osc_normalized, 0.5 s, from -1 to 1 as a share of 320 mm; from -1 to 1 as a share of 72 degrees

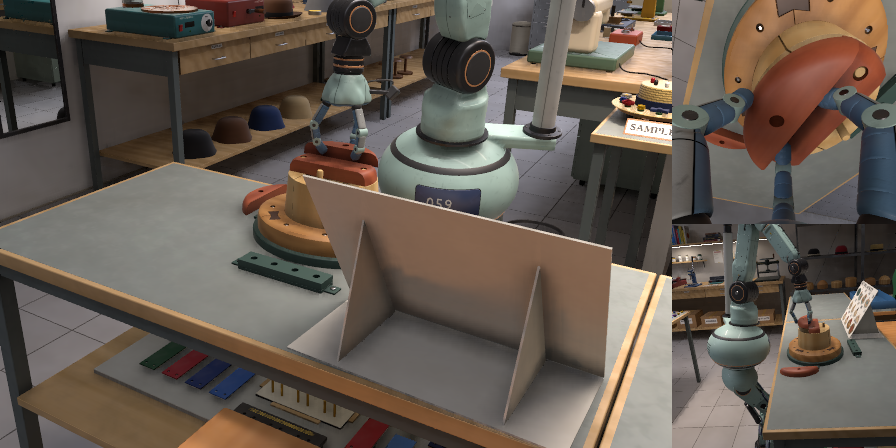R 220 -218 178, 5 -2 -100, 93 -37 6, 65, tips 0 -40 149, 36 19 147, -36 20 147. Base. Camera 1563 -50 591, -91 -12 -39, -14 99 2

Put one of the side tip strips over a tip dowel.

[0.004, -0.002, -0.013, 0.000, 0.000, 0.000, 0.30, 0.000, 0.000, 0.000, 0.000, 0.000, 0.000, 0.000, 0.000, 0.000, 0.000, 0.000, 0.000]
